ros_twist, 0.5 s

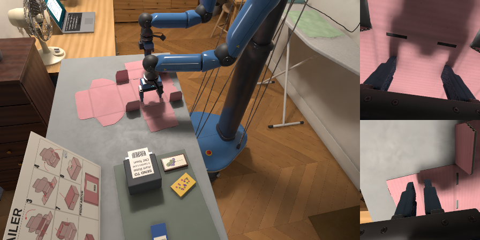R 437 -187 53, 0 4 -100, -7 100 4, 19. L 482 73 16, 1 -13 -99, 100 6 0, 85. Base. Camera 649 909 833, -25 -60 -76, -95 30 7

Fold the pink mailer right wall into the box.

right_twist: {linear: {x: 0.130, y: -0.112, z: -0.041}, angular: {x: 0.12, y: 0.01, z: 0.00}}
right_gripper: {position: 0.040}
left_twist: {linear: {x: 0.000, y: 0.000, z: 0.000}, angular: {x: 0.00, y: 0.00, z: 0.00}}
left_gripper: {position: 0.086}
cmd_vel: {linear: {x: 0.000, y: 0.000}, angular: {z: 0.000}}
